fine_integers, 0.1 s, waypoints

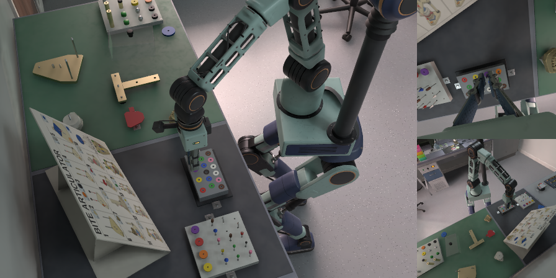R 372 264 70, 0 0 -100, 30 -95 0, 12. Base. Camera 325 976 1138, 0 -60 -80, -100 1 -1
37203,26418,7024,-31021,-4743,25,1216,0,0,0

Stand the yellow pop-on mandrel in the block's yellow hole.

37187,26425,8290,-31034,-4743,-16,1145,28,31,0
